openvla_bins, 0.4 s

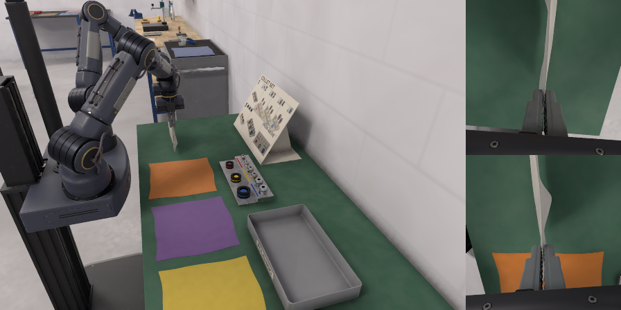R -261 -133 1383, 0 86 51, 96 -14 24, 3. L -314 -226 1538, 0 86 51, -96 14 -24, 2. Base. Camera 1596, 0 -86 -51

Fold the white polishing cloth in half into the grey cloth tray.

136 135 117 129 128 127 11 135 135 116 128 128 128 2 128 128 128
